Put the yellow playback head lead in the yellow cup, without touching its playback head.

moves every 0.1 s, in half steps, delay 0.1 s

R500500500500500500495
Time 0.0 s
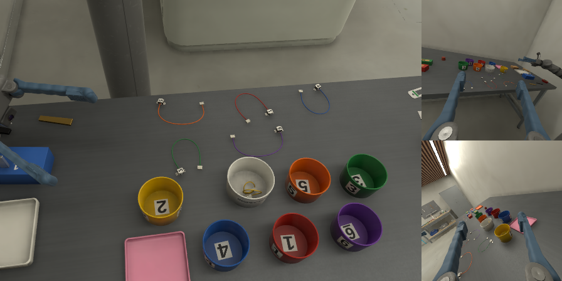C556 R454611325595507469468532411124e336623405 L556611442477507403403490522124e515635561

R506502500500500503500
R513504501500500508484
R528510503500502517500
R547516507499502527472
R562520511497502534500
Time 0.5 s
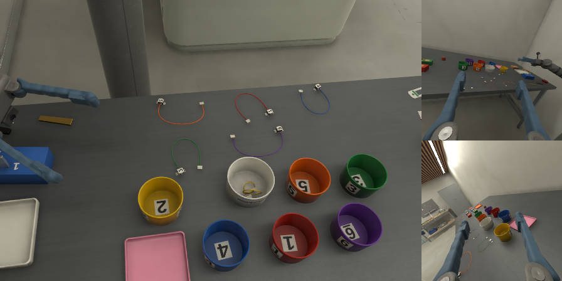C556 R457612325594512468466531411102e334617399 L556611442477507403403490522124e515635561

R575522515496502541500
R582522514496502544486
R585522511495504548500
R582522505495506548485
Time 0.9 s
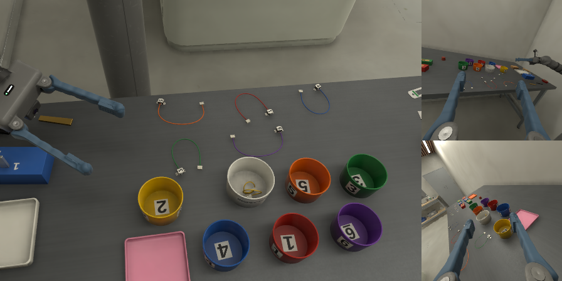C556 R468616328590531468461522410080e337612381 L556611442477507403403490522124e515635561

R574518505495506542500e572446350
R564516504495506540500e571424354
R555514504496506535486e575424369
R551514502497506534500e585450390
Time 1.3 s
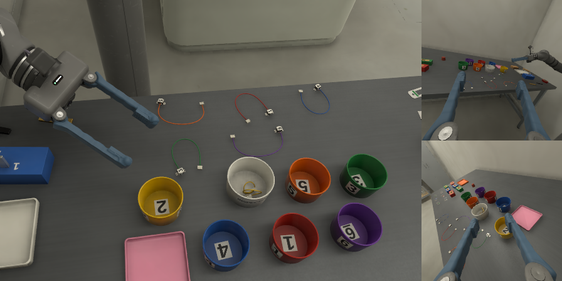C556 R480619329580549466456510411059e348603359 L556611442477507403403490522124e515635561

R547514501497504531500
R547514504497502531486
R548512508497500528500e604494431
R548510511499500527500e597470430
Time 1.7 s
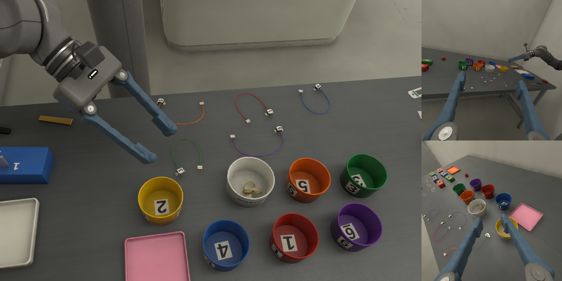C556 R487621329570561463452501412037e363602346 L556611442477507403403490522124e515635561

R545510508497500525500e590440429
R541510507497502525500e586426433
R542512505499502527485e593422437
R551514505497502531500e614426441
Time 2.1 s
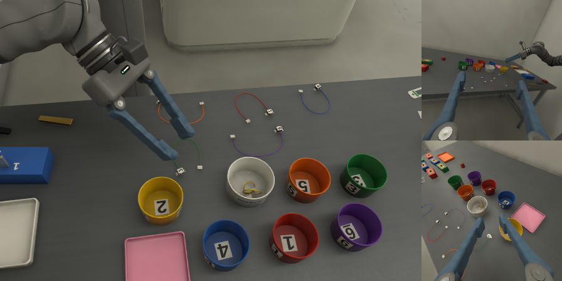C556 R495623331561569462452493412031e377593336 L556611442477507403403490522124e515635561

R559518505497502537493e637432447
R569522507497502542500e659440455
R574524508496504547500e677438466
R578526509495504551500e687428479
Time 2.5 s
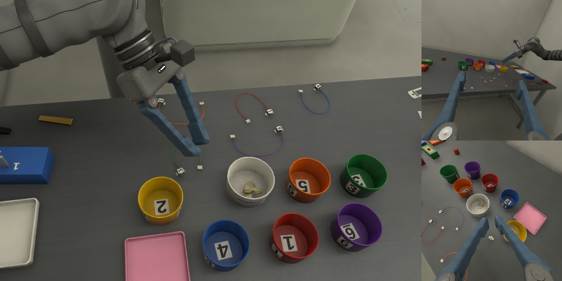C556 R504626332547579460453484413015e398584329 L556611442477507403403490522124e515635561

R579528508496504552500e688414494
R578528507495504554500e687408510
R575528504496504552500e678406527
R566526504496502547500e659418536
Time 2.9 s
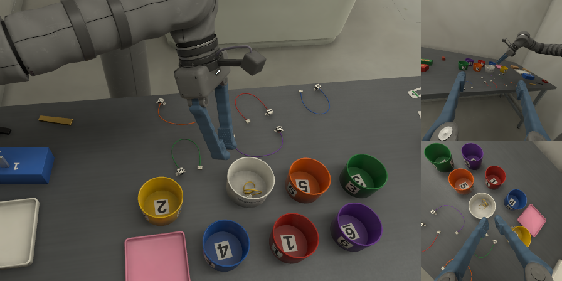C556 R515631333523588458458470414015e427571329 L556611442477507403403490522124e515635561

R555522501496502538500e633432541
R540516500497502528500e598450537
R527510498499502518500e567464529
R517506500499502510500
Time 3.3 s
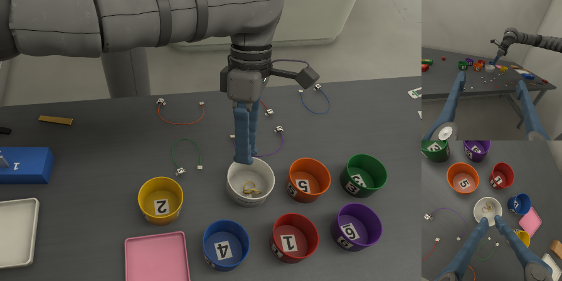C556 R524635333504590456464460416015e444562335 L556611442477507403403490522124e515635561

hold
R504502501499500501500
hold
hold
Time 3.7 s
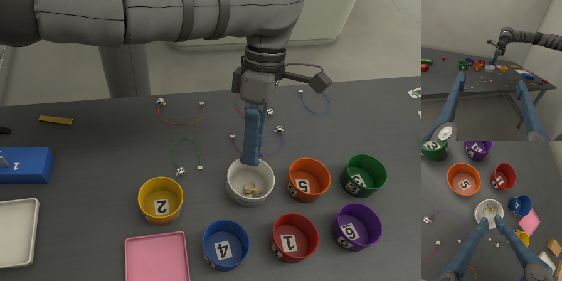C556 R525635333501590455465459416015e447561336 L556611442477507403403490522124e515635561

hold
R500514492503502500500
R501528484503504500500
R500546475506506500500
R500558469504508499500
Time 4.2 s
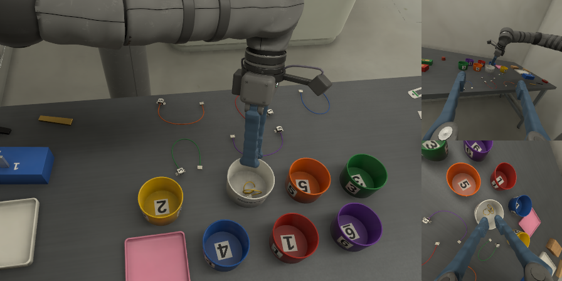C556 R525637332501590456464459416015e447563336 L556611442477507403403490522124e515635561

R500556469504506499500
R500552472
R500544477
R501540482
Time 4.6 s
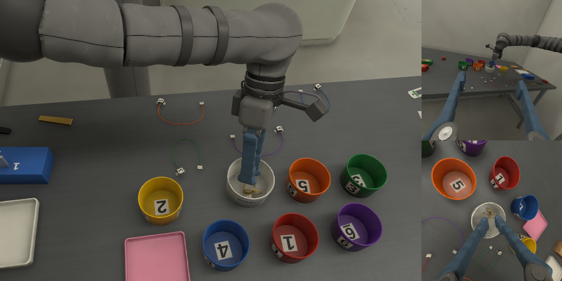C556 R525645327500591458461461416015e447568336 L556611442477507403403490522124e515635561

R500530486
R501520490
hold
R500504497
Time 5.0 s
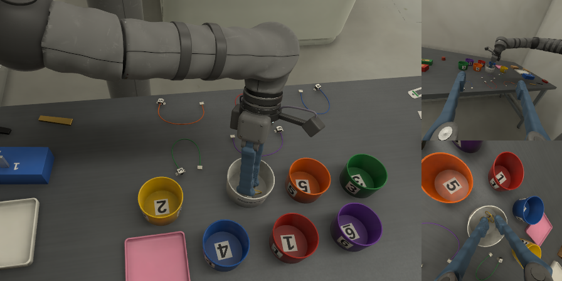C556 R526650325500591458461461416015e446571336 L556611442477507403403490522124e515635561

hold
R500500500500500500485
R500500500
hold
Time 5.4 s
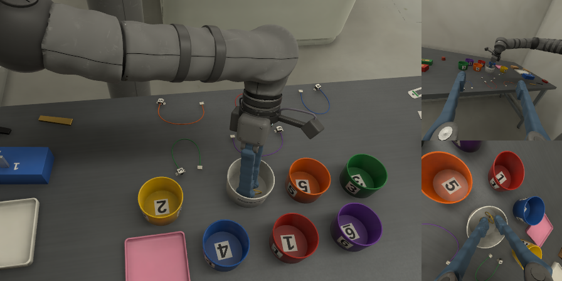C556 R526650325500591458461461416015e446571336 L556611442477507403403490522124e515635561

hold
hold
hold
hold
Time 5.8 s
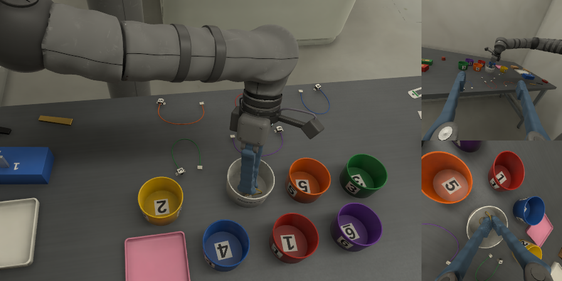C556 R526650325500591458461461416000e446571336 L556611442477507403403490522124e515635561

hold
hold
hold
R500488503
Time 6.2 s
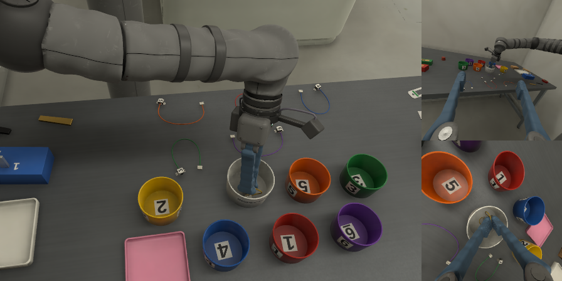C556 R526650325500591458461461416000e446571336 L556611442477507403403490522124e515635561

R500474506
R500454508
R500440508
R501422510
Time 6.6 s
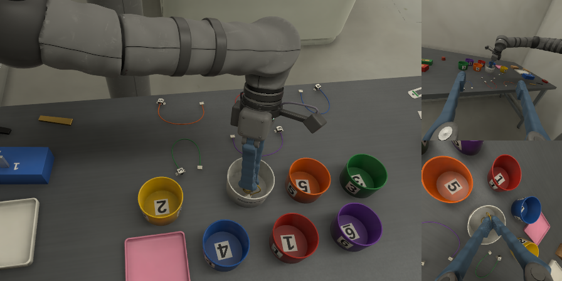C556 R526645326500591458461461416000e446567335 L556611442477507403403490522124e515635561

R501408510500502500500
R496396510501502499500
R483396506
R455420495504500496500
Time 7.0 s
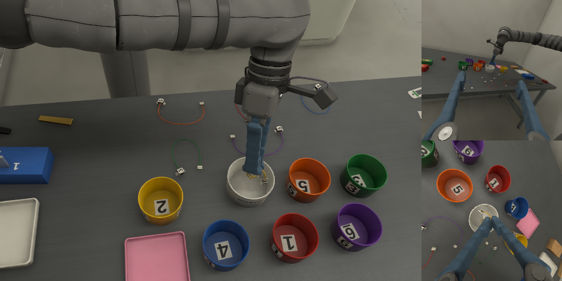C556 R525631327500591458461462416000e445558335 L556611442477507403403490522124e515635561

R424452484506500491500
R399484474508500489500
R388500468508500489500
R385508468508502489500
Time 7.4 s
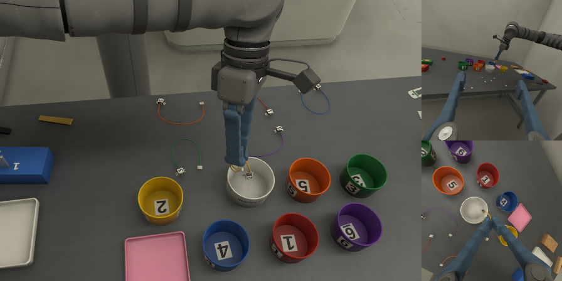C556 R513625324505592461459467415000e429556330 L556611442477507403403490522124e515635561

R385510468508502489500
R385510468508502489500
R389510470510500490500
R404508475508500491500
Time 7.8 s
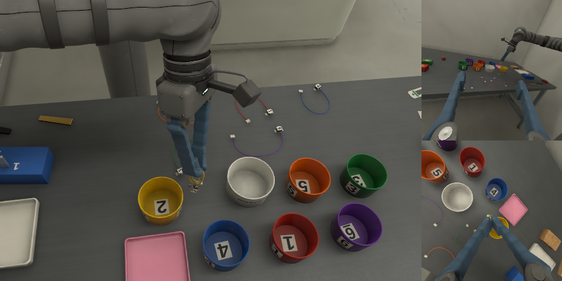C556 R495627320511593465457473414000e407559327 L556611442477507403403490522124e515635561

R425506479507500493500
R449504486
R469504492
hold
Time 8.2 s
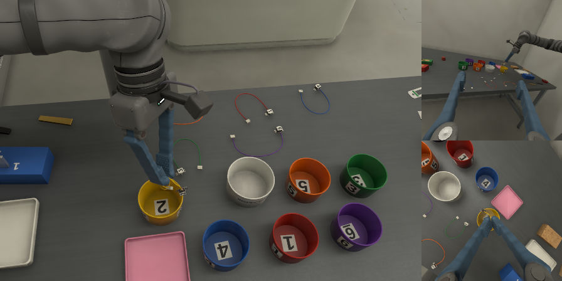C556 R486627317514594468456477413000e394561328 L556611442477507403403490522124e515635561

hold
hold
hold
hold
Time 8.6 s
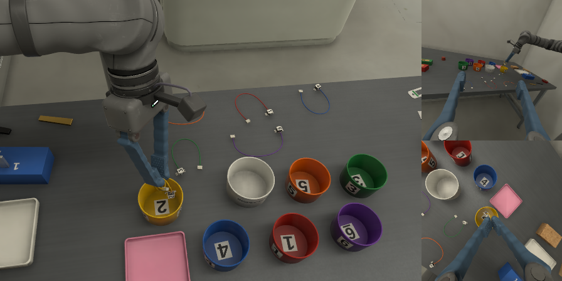C556 R485627317514594468456477413000e393561328 L556611442477507403403490522124e515635561

hold
hold
hold
hold
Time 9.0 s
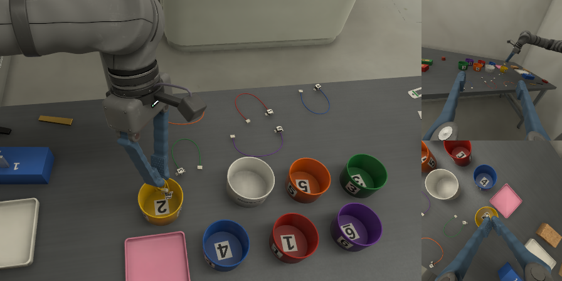C556 R485627317513594468456477413000e393561328 L556611442477507403403490522124e515635561

hold
R500512500
R500526500
R499550499
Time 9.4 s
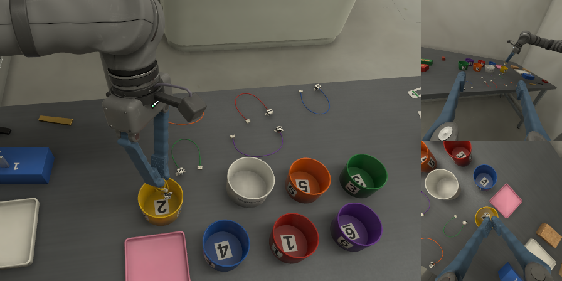C556 R485629317513594468456477413000e393562328 L556611442477507403403490522124e515635561

R499566499
R499574499
R500574500
R500564500499500499500
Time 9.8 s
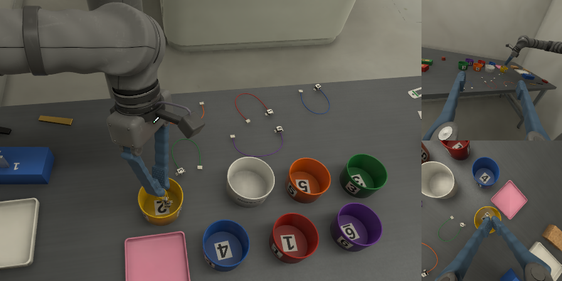C556 R485639316513594468456477413000e394566327 L556611442477507403403490522124e515635561

R499554501
R500544500
R500538500
R500528500
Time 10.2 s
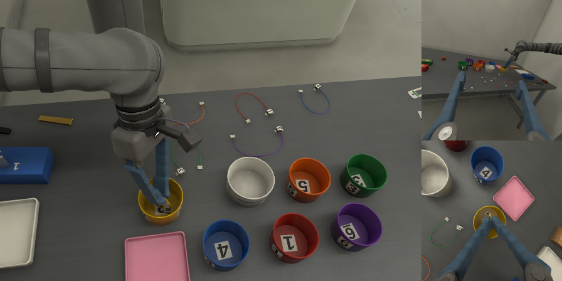C556 R485646316514594468456477414000e394570327 L556611442477507403403490522124e515635561

R500518500500500500514
R500510500
hold
hold
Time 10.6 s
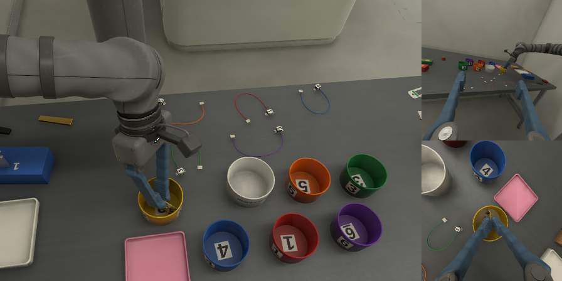C556 R485649316514594468455477414014e395571327 L556611442477507403403490522124e515635561

hold
hold
hold
hold
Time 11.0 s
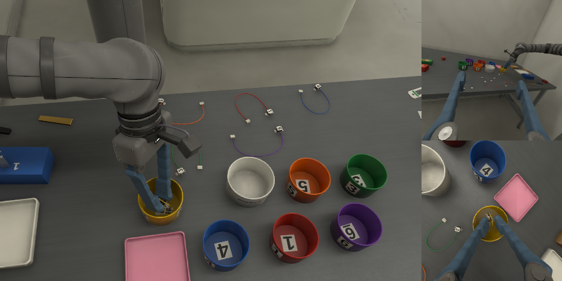C556 R485649316514594468455477414014e395571327 L556611442477507403403490522124e515635561

hold
hold
hold
hold
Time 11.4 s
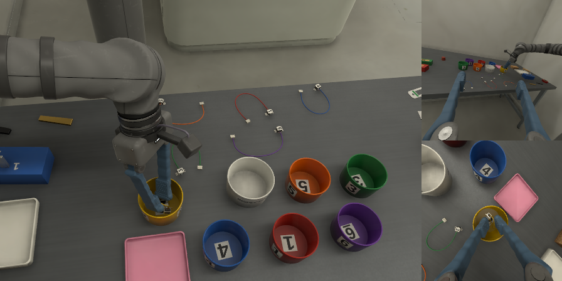C556 R485649316514594468456477414014e395571327 L556611442477507403403490522124e515635561

hold
R499488504
R499474507
R496452510
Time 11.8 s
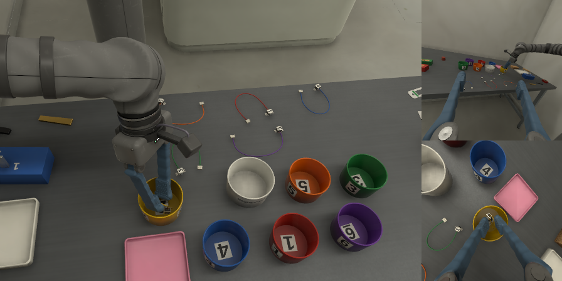C556 R485648317514594468456477414014e394570327 L556611442477507403403490522124e515635561

R494434514501500501516
R492420520
R489408526501500501540
R486396531
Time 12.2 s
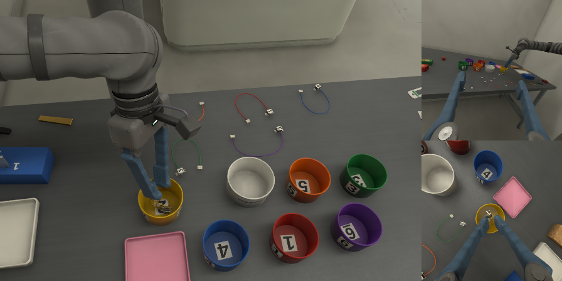C556 R484637319514594468456477413014e393566328 L556611442477507403403490522124e515635561

R485388535500500500540
R485394535500502500535
R487410530500500500516
R490438521
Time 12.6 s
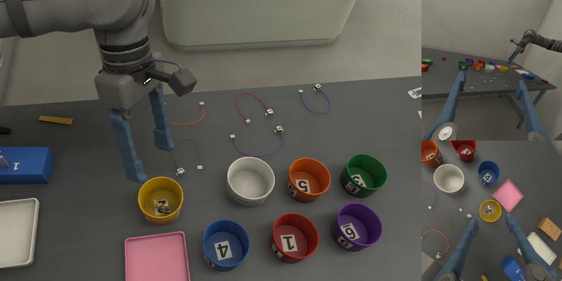C556 R481621325514594468455477414070e390559328 L556611442477507403403490522124e515635561

R494462514
hold
hold
hold
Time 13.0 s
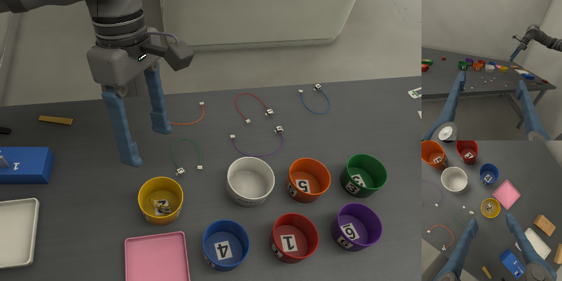C556 R481616326514594468456477413070e390557328 L556611442477507403403490522124e515635561

hold
hold
hold
hold
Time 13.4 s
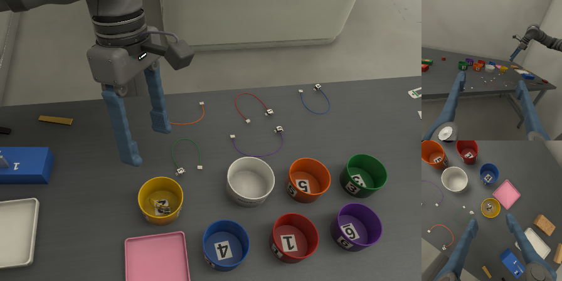C556 R481616326514594468456477413070e390557328 L556611442477507403403490522124e515635561

hold
hold
hold
hold
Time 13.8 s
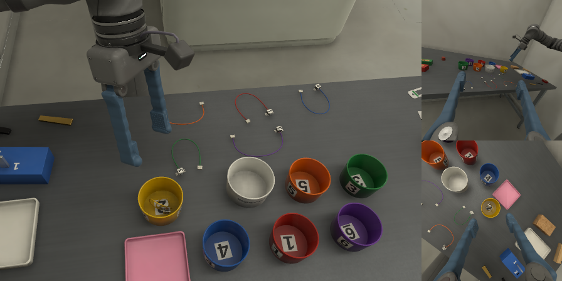C556 R481616326514594468456477413070e390557328 L556611442477507403403490522124e515635561

done
